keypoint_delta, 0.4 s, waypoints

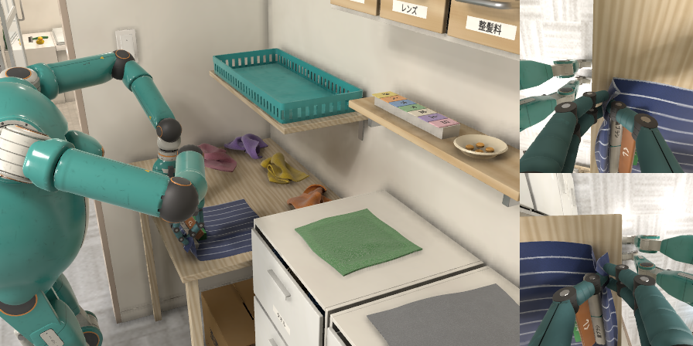R -223 806 1272, -12 99 -6, -91 -13 -38, 0, tips 0 -6 146, 12 4 148, -12 5 147. L -311 806 1481, -13 99 -5, 91 14 40, 0, tips 0 4 146, 12 -5 147, -12 -3 147. Base. Camera 868, -1 43 90, 100 3 0

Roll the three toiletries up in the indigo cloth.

R533501514472497490473492490t500519490i500484493m500486494 L534502514475498490468490487t500481490i500514493m500514493 B500500500
